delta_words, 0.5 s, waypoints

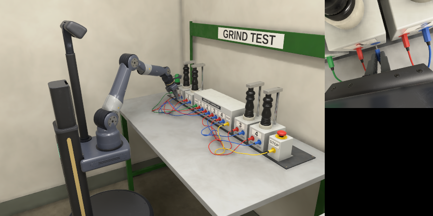R 76 670 1902, 38 91 18, 43 0 -90, 11. Base. Camera 1581, -2 37 93, 100 5 0

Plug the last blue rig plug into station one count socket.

R right 18 away 9 cw 1 close 11 B500500500
